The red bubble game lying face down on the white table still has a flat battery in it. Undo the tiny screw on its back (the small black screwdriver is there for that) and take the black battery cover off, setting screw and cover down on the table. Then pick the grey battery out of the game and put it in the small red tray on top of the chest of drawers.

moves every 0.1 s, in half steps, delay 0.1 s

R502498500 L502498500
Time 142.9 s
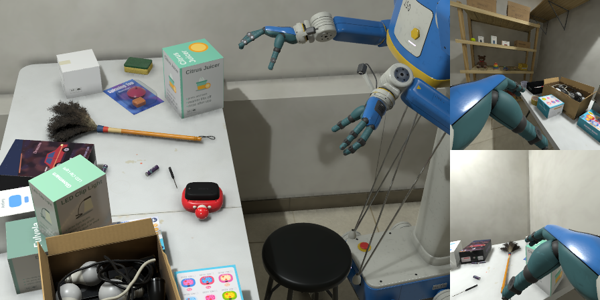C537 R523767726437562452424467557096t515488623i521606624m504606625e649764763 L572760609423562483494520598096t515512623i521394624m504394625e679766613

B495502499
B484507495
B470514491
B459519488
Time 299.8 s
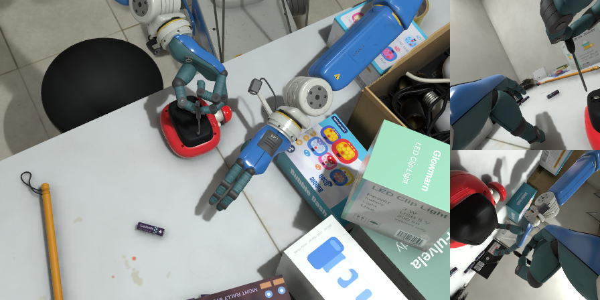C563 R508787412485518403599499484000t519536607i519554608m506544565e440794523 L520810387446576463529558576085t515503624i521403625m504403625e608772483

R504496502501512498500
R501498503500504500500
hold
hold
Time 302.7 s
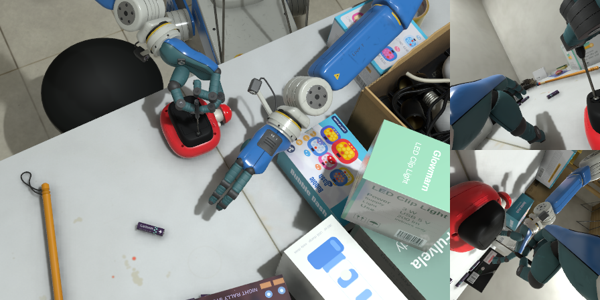C563 R508791413506519402600499506000t516536607i519554608m506545563e427778520 L520810387446576463529558576085t515503624i521403625m504403625e608772483

R496500498500460500500
R496500498500460500500
R496500500502460501500
R494500499502460501500
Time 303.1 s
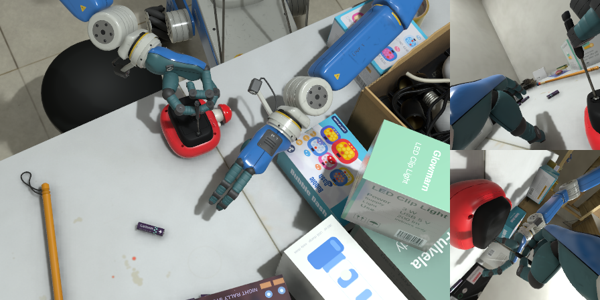C563 R508791413533518408594499534000t516536607i519554608m506545563e420750507 L520810387446576463529558576085t515503624i521403625m504403625e608772483

R494500499500460500500
R496500500500460500500
R496500500502460501500t505519488
R496500498501460503500
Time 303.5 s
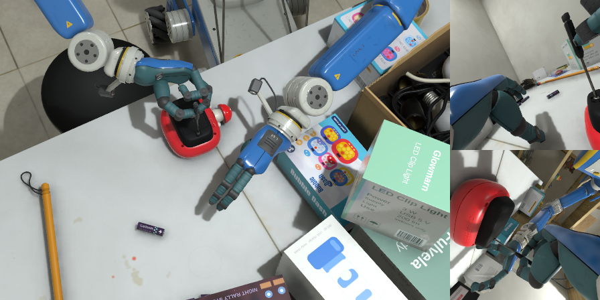C563 R508791413557518420581498558000t516536607i519553608m506545563e422739497 L520810387446576463529558576085t515503624i521403625m504403625e608772483

R498500499499460502500
R500500500500460500500
R498500499502460501500
R498502499502460501500
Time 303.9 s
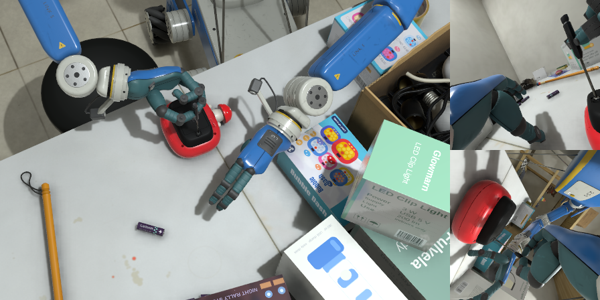C563 R508791413577518439562499578000t517536607i519553608m506545563e425742490 L520810387446576463529558576085t515503624i521403625m504403625e608772483

R500502500500460500500
R500502500499458502500
R501502498501458503500
R501502498502460501500
